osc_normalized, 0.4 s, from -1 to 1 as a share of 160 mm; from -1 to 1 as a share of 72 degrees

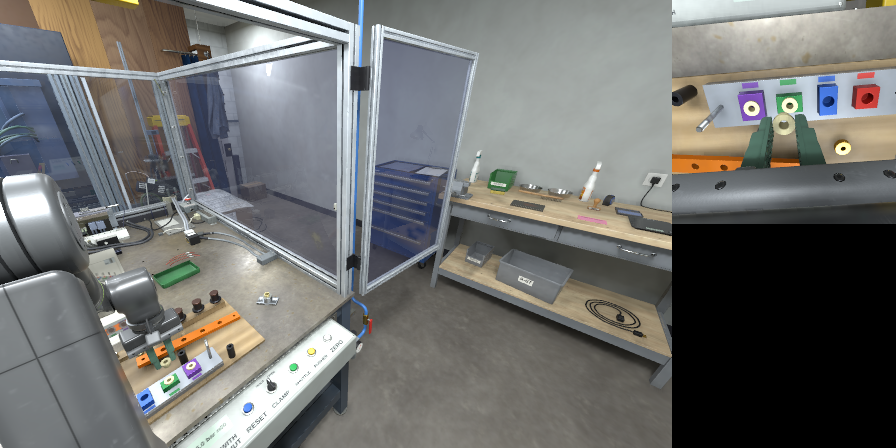R 506 -100 129, 0 0 -100, 0 100 0, 22. Base. Camera -107 -69 707, 61 -67 -42, -74 -67 0

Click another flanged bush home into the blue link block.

[0.041, 0.341, -0.234, 0.000, 0.000, 0.000, 0.77, 0.000, 0.000, 0.000]
